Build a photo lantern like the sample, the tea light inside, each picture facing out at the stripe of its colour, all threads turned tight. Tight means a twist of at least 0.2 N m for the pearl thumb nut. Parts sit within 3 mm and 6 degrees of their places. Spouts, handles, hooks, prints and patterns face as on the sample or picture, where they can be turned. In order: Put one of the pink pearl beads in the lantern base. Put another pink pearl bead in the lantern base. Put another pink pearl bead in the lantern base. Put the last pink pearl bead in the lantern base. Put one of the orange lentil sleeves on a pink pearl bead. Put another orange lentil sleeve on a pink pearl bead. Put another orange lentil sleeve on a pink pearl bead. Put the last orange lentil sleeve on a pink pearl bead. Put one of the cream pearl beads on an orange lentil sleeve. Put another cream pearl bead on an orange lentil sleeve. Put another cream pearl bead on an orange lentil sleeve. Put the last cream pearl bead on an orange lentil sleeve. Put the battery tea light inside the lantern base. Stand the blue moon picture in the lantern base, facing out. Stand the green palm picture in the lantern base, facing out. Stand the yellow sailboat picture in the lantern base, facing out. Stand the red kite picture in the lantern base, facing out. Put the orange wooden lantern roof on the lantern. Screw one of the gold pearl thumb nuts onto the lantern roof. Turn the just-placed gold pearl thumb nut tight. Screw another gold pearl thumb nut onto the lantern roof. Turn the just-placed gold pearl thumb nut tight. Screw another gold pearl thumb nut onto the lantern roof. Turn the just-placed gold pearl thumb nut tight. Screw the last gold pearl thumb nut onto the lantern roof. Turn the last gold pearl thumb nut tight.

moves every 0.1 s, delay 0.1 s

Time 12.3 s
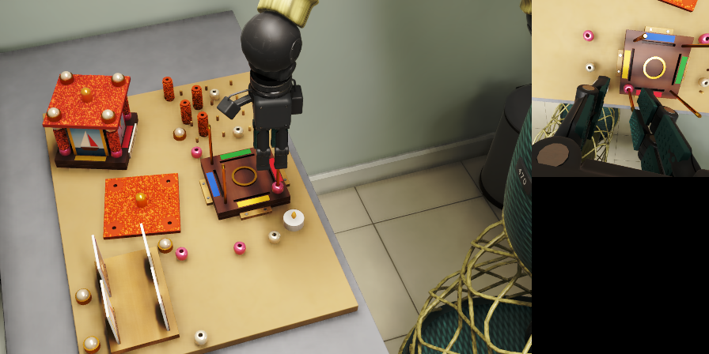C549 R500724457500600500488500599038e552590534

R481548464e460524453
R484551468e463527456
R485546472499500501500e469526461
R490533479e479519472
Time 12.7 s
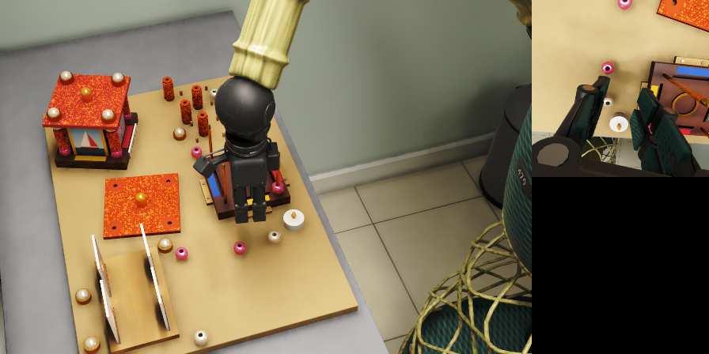C549 R492741441501600501488499599038e536599515

R495519488
R499508496
R499502499
hold
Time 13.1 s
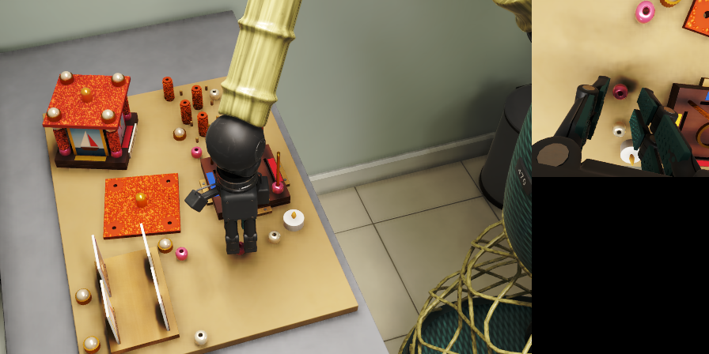C549 R489751436500600500488500599038e529605506

hold
R500507499
R499514499
R499517500
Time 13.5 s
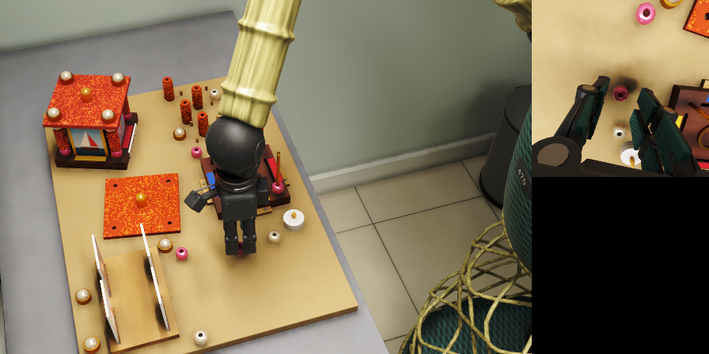C549 R489752435500600500488500599038e529606506

R499515501
R500508501
R501502500
hold
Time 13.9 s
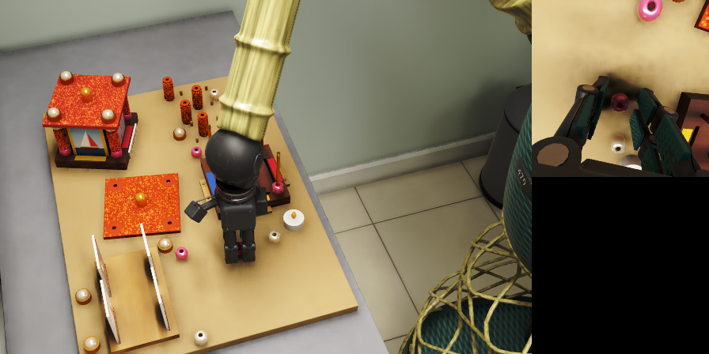C549 R488758435500600500488500599038e526608503

R500500499
R500500499500500500475
hold
hold
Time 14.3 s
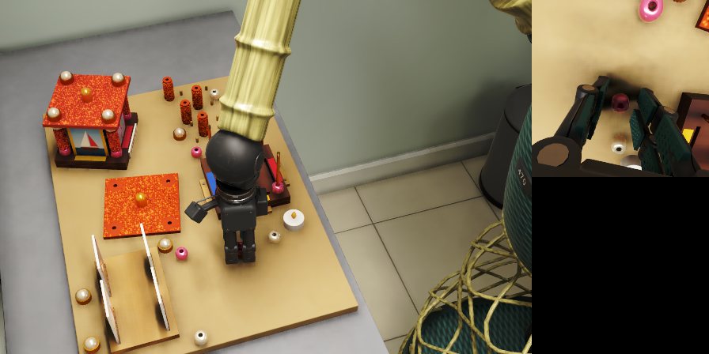C549 R488758435500600500488500599037e526608502

hold
hold
R500498500
R500493500500500500492
